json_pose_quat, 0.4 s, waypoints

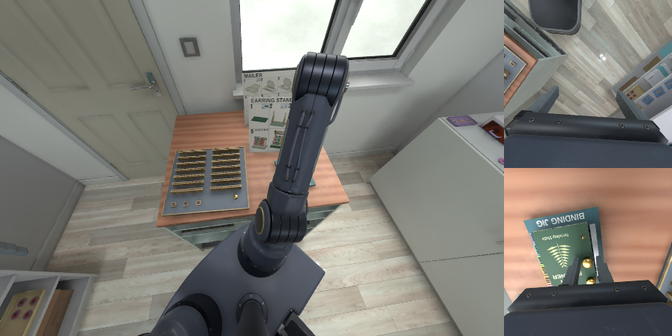R 213 -511 69, 0 0 -100, 60 80 0, 30. L 471 357 301, 0 0 -100, 0 100 0, 110. Base. Head -46 56. Camera 22 -52 755, 39 -40 -83, -72 -69 0
{"right": {"position": [0.213, -0.511, 0.069], "rotation": [0.003, -0.315, -0.949, -0.002], "gripper": 0.030}, "left": {"position": [0.471, 0.357, 0.301], "rotation": [0.001, 0.000, -1.000, 0.000], "gripper": 0.110}, "base": [0.000, 0.000, 0.000], "head": [-0.803, 0.975]}

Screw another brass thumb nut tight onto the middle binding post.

{"right": {"gripper": 0.000}, "left": {"position": [0.471, 0.358, 0.301], "rotation": [0.000, 0.000, -1.000, 0.000]}, "base": [0.001, 0.000, 0.001], "head": [-0.802, 0.975]}
